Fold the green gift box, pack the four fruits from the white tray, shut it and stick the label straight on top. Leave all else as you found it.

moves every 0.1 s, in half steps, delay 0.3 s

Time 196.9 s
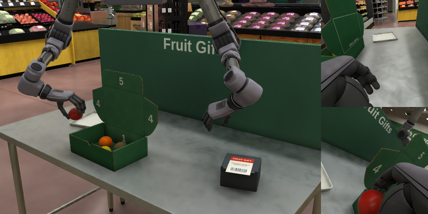C518 R410621609539592503592461508052t516515625i524581625m505583625r487576622l466577609e385550672 L554623582507588547598503480035t515478624i523427626m505428625r487428622l466427609e567551625

R562520414499528498500
R541548442499520498500
R519574473500510500500
R506582493
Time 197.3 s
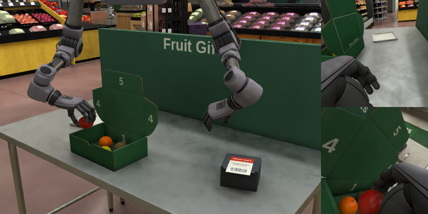C518 R425624587540591494590459486052t516515625i524581625m505583625r487576622l466577609e400557662 L554622582507588547598503480035t515478624i523427625m505428625r487428622l466427609e567551625

R502580499
R498562501t500510498
R498540501t500508499i500496500m500496500
R498518501t500503500i500499500m500499500
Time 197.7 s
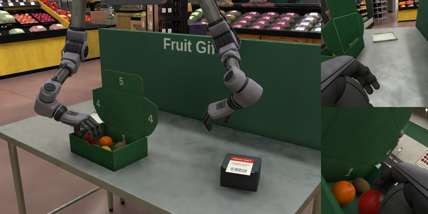C518 R428641584540591493589459482052t516515625i524582625m505583625r487576622l466577609e405560650 L554622583507588547598503480035t515478624i523427625m505428625r487428622l466427609e567551625

Rt501500500i500501500m500501500
Rt500499500r500501500l500501500
R500500500i500501500m500501500r500502500l500502500
Rt500499500i500501500m500501500r500502500
